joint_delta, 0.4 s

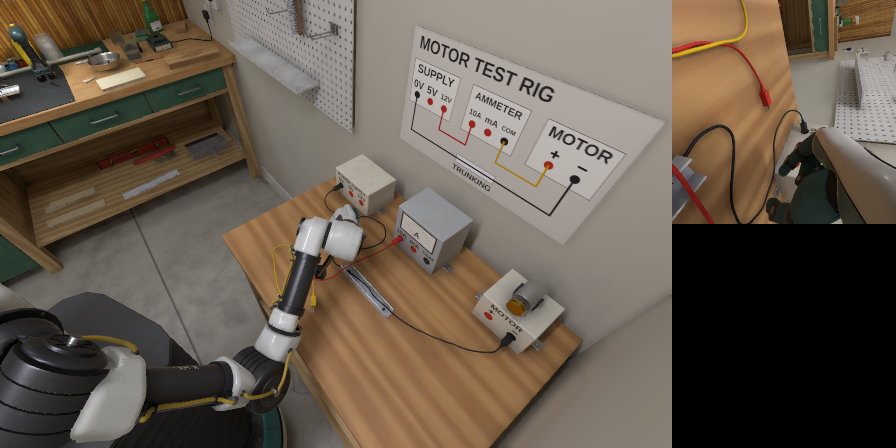R joints 27 20 99 36 -71 -72, 614 -318 66, 59 -33 -74, 46 89 -3, 15, tips 15 26 124, 16 68 126, 6 43 74, -10 40 66, -22 39 60. Torso joints 305. Base. Camera 88 -530 767, 57 30 -76, 43 -90 -3

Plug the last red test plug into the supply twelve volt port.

R510289512272448503499t500500500i500500500m500500500r500500500l500500500 B500500500
